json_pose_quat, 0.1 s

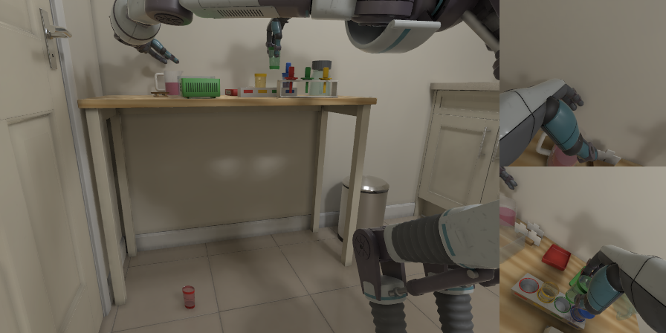R 756 263 1021, 3 0 -100, 99 10 3, 27, tips 22 34 153, 30 82 155, 6 81 154. L 919 710 1002, 45 -74 -50, -89 -44 -15, 97, tips 21 1 153, 30 -116 155, 5 -116 155. Camera -477 578 887, 95 -16 -28, -17 -99 0
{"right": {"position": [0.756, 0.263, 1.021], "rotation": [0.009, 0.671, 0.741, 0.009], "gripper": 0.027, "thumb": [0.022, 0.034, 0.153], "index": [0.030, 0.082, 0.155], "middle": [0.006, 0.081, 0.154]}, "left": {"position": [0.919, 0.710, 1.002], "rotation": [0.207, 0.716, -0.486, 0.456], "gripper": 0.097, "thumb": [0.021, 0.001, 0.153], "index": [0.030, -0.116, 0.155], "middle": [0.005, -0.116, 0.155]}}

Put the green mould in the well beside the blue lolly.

{"right": {"position": [0.756, 0.264, 0.977], "rotation": [0.011, 0.673, 0.740, 0.010], "gripper": 0.013, "thumb": [0.023, 0.047, 0.150], "index": [0.030, 0.073, 0.152], "middle": [0.006, 0.078, 0.153]}, "left": {"position": [0.919, 0.709, 1.003]}}
